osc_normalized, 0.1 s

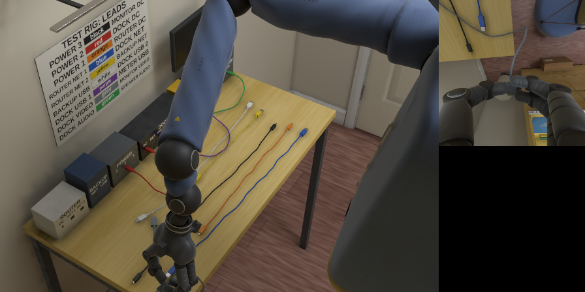R 517 217 158, 5 26 -96, -99 15 0, 8, tips 0 -19 159, 15 7 161, -15 16 161. Base. Camera -12 810 1370, 39 -61 -69, -84 -55 0

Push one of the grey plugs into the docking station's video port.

[0.068, -0.130, -0.014, -0.002, -0.004, -0.076, 1.00, 0.000, 0.000, 0.000, 0.000, 0.000, 0.000, 0.000, 0.000, 0.000, 0.000, 0.000, 0.000]
